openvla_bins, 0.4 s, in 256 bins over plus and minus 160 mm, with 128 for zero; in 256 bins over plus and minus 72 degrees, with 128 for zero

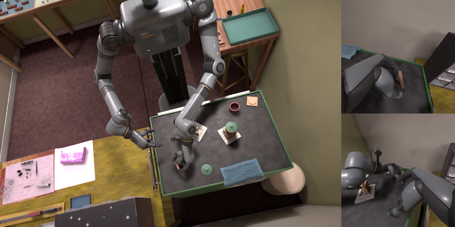R -79 131 1114, 75 -5 66, 42 81 -42, 55, tips 17 -2 124, 28 94 125, 6 44 75, -13 40 67. L 39 272 1109, -50 62 60, -60 -75 28, 28, tips 16 -14 124, 26 -73 125, 6 -44 70, -13 -40 62. Base. Camera 1167, -17 -38 -91

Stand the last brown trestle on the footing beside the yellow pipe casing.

128 128 128 128 128 128 145 128 128 128 128 128 128 128 128 128 128 128 128 128 121 90 127 125 124 33 128 128 128 128 128 128 128 128 126 128 127 126 128 128 128
